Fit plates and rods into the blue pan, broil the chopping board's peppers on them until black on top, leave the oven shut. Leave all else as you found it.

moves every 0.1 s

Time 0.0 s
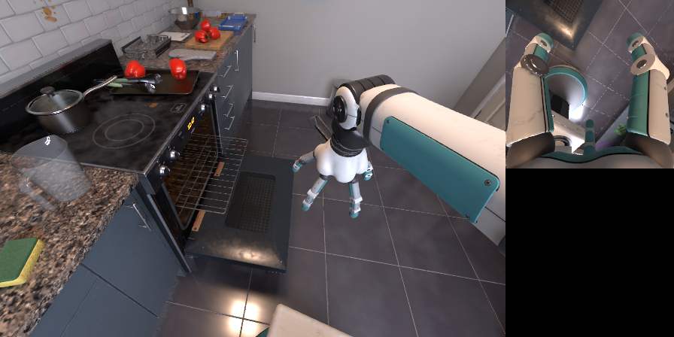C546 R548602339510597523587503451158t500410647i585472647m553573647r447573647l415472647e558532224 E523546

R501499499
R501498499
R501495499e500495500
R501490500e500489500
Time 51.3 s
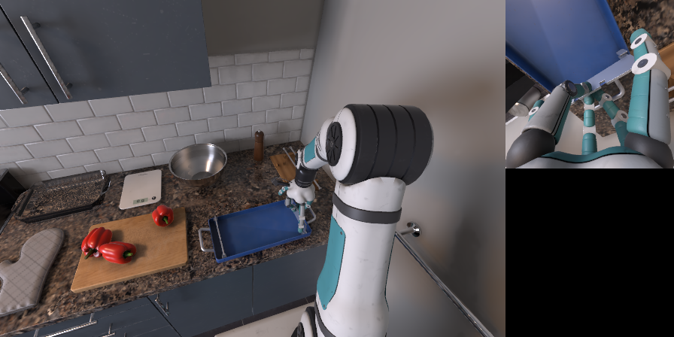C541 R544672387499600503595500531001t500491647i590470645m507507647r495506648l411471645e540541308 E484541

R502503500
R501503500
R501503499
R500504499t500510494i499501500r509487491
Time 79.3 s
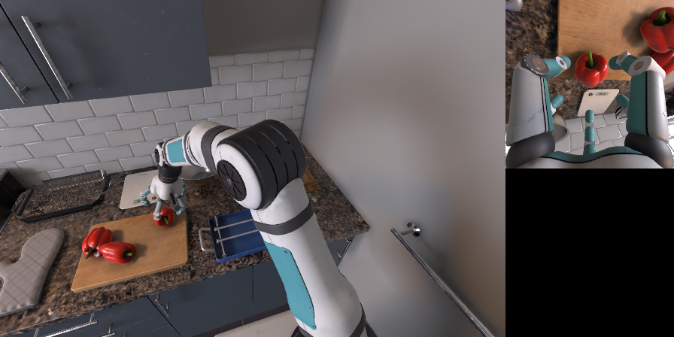C541 R422657379467594507415467540100t500442647i555482647m534547647r466547647l445482647e504548308 E484541

R492525501
R492526501
R491527501
R491527501
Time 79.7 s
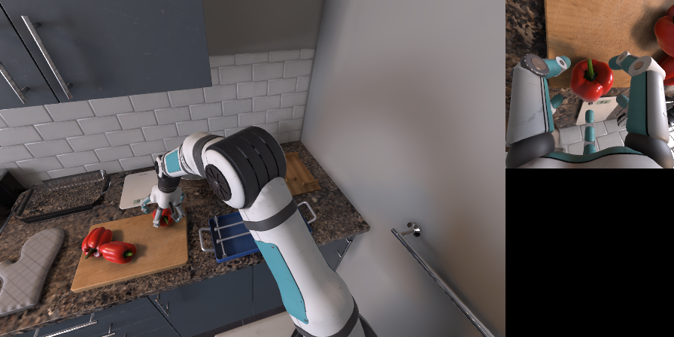C541 R417669380467594507415467540100t500442647i555482647m534547647r466547647l445482647e498554312 E484541

R492524501
R494519501
R498511500
hold
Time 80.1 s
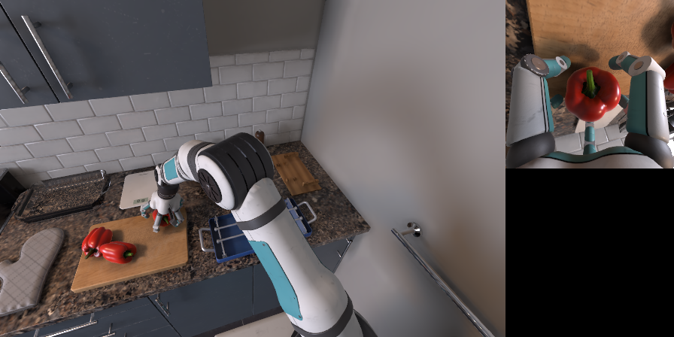C541 R415676380467594507415467540100t500442647i555482647m534547647r466547647l445482647e495559315 E484541

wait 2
R501499499
hold
Rt500503500i497501500m498497500r502497500l503501500
Rt500507500i493502500m496494500r504494500l507502500
Rt500510500i490503500m494492500r506492500l510503500
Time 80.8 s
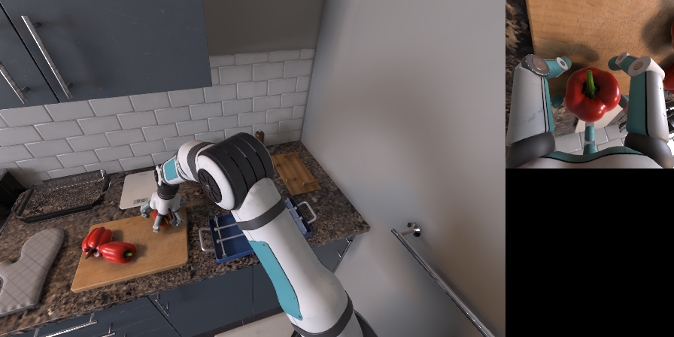C541 R415676380466594507415467540095t500444647i553483647m532545647r467545647l447483647e494559315 E484541

Rt500511500i489503500m493491500r507491500l511504500
Rt500511500i489504500m493490500r507491500l511504500
Rt500511500i496501500m493490500r507490500l511504500
Rt500500499i502499500m493490500r503496500l512504500
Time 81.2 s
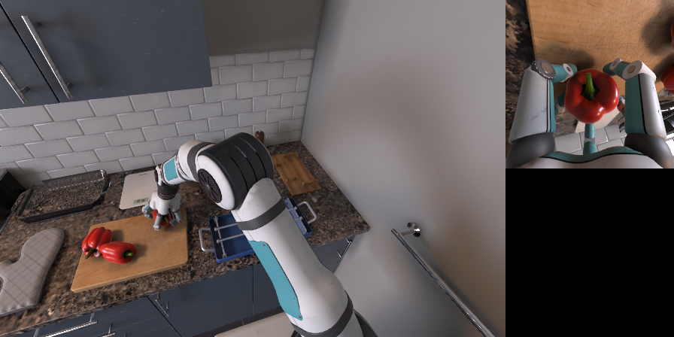C541 R415676380466594507415467540072t500455647i543487647m525535647r474536647l459487647e494559315 E484541

Rt500502499i497500499m499498499r502498499l502501500
Rt500506498i491503498m496495498r504494498l504501498
Rt500511497i485505496m493493496r506491496l508503496
Rt500513497i485505496m491490496r508488496l512504496
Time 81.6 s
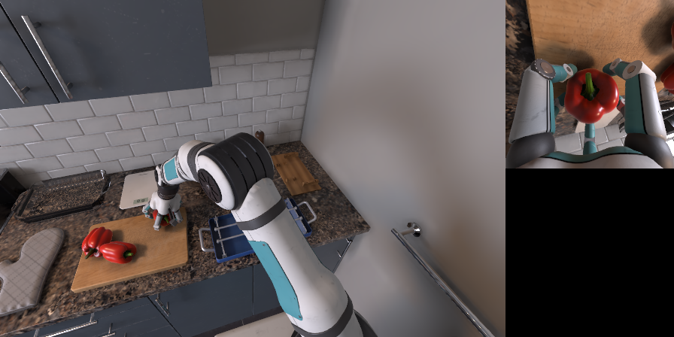C541 R415676380466594507415467540070t500456647i542487647m525533647r474535647l461487647e494559315 E484541

hold
Ri487503497
Rt500510498r509488496
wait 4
R502497499
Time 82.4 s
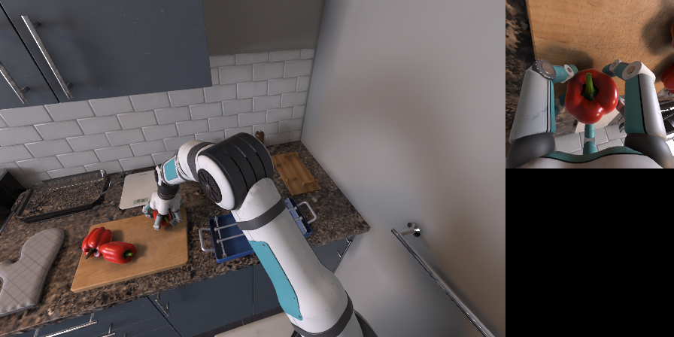C541 R415676380466594507415467540069t500457647i541487646m523533646r474535647l462487646e495559315 E484541

hold
hold
hold
R501487500
